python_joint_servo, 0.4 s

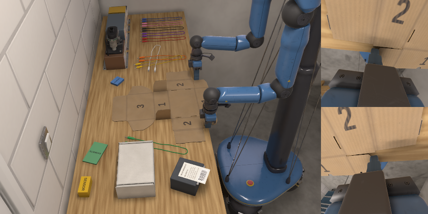R joints 3 -8 104 9 -97 -1, 388 -198 874, 0 15 -99, -1 -99 -15, 0. L joints 2 -7 104 9 -97 -1, 389 195 874, 0 -15 -99, 0 -99 15, 0. Torso joints 795. Base. Camera 650 1352 2056, -2 -75 -67, -100 7 -5
right.servo_j([0.052, -0.134, 1.822, 0.152, -1.694, -0.023])
right.gripper.move(0.000)
left.servo_j([0.041, -0.130, 1.818, 0.151, -1.695, -0.022])
left.gripper.move(0.000)
torso.move(0.795)
base.move(0.000, 0.000, 0.000)

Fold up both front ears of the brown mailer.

right.servo_j([0.243, -0.109, 1.779, 0.464, -1.767, -0.166])
left.servo_j([0.230, -0.107, 1.779, 0.461, -1.764, -0.163])
